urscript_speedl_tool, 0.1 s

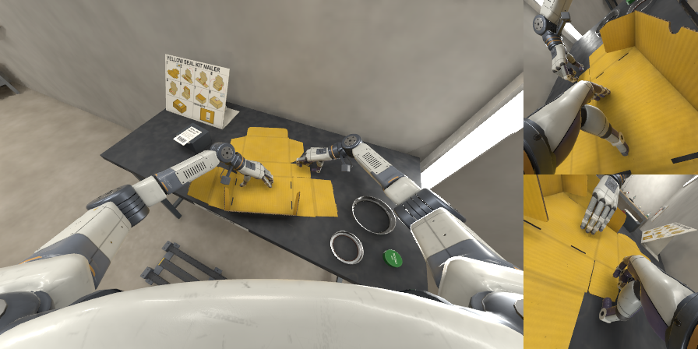R 204 636 500, -22 97 5, -95 -22 24, 29, tips 16 16 107, 16 77 108, 6 44 75, -10 40 66, -22 39 60. L -23 634 412, 6 100 2, -100 6 1, 96, tips 15 17 120, 21 -106 124, 4 -108 124, -12 -106 122, -28 -103 103. Base. Head 0 54. Camera 646, 0 80 59, 100 0 0

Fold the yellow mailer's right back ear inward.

speedl(in_tool([0.004, 0.041, 0.020, 0.00, 0.00, 0.00]), a=5) # right
rq_move(179) # right
set_thumb([0.000, 0.000, 0.000]) # right
set_index([0.000, 0.000, 0.000]) # right
set_middle([0.000, 0.000, 0.000]) # right
set_ring([0.000, 0.000, 0.000]) # right
set_little([0.000, 0.000, 0.000]) # right
speedl(in_tool([0.000, 0.000, 0.000, 0.00, 0.00, 0.00]), a=5) # left
rq_move(6) # left
set_thumb([-0.009, -0.003, -0.011]) # left
set_index([0.000, 0.000, 0.000]) # left
set_middle([0.000, 0.000, 0.000]) # left
set_ring([0.000, 0.000, 0.000]) # left
set_little([0.000, 0.000, 0.000]) # left
set_base([0.000, 0.000, 0.00])
set_head([0.00, 0.00])
